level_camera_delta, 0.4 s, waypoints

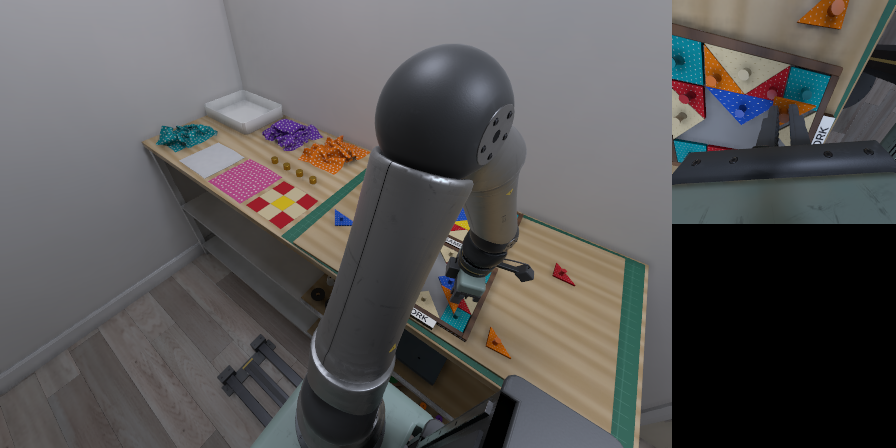R 284 599 341, 0 100 0, -33 0 -94, 12. Base. Camera 1486, 0 72 69, 100 0 0

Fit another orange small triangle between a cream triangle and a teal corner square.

R476518504500500500488 B500500500
